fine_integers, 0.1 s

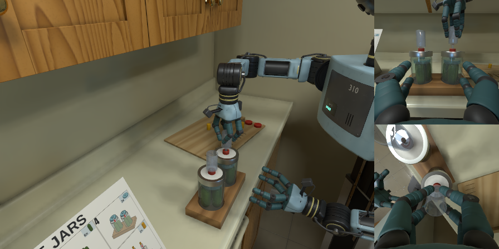R 451 -45 217, -1 0 -100, 49 -87 0, 7, tips 20 -11 129, 19 12 130, -19 14 130, -19 -15 131. L 360 77 115, 86 -48 17, -49 -87 0, 96, tips 19 57 131, 19 -56 131, -19 -56 131, -19 56 131. Base. Camera 576 637 622, 1 -89 -46, -100 0 -3
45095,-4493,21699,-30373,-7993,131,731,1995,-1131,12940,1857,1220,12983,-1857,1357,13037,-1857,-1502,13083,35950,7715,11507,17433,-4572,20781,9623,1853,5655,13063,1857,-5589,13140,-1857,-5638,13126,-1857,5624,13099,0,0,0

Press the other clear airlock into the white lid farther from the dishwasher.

45084,-4513,20946,-30374,-7987,129,0,1895,-417,12639,1857,-188,12379,-1857,-245,12338,-1857,204,12380,35956,7705,11503,17441,-4582,20780,9615,1854,5731,13051,1857,-5588,13136,-1857,-5692,13109,-1857,5654,13083,-5,12,2
